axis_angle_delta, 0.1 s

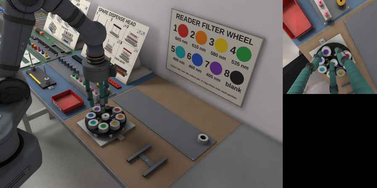R 446 -88 78, 1 0 -100, 98 -17 1, 51. Base. Camera -197 -570 705, 73 35 -59, 44 -90 3

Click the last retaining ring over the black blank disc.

position: 0.8 -4.3 0.5; rotation: 0.00 0.00 -1.00 4.5
base: 0.0 0.0 0.0
